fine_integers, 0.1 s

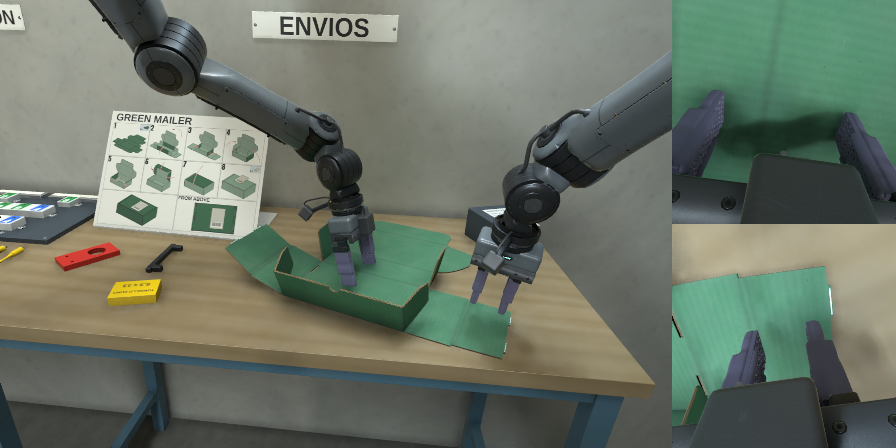R 362 -317 46, 16 12 -98, -2 -99 -13, 36. L 408 -61 18, -1 -25 -97, -100 2 0, 94. Base. Camera -318 -326 435, 84 37 -38, 42 -91 3
36246,-31676,4647,-30066,528,-2393,3600,40848,-6074,1778,20595,-21063,2656,9351,0,0,0

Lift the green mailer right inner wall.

34954,-34262,2451,-30189,612,-2265,3600,40794,-5969,899,20629,-21007,2727,9353,2,-4,-1
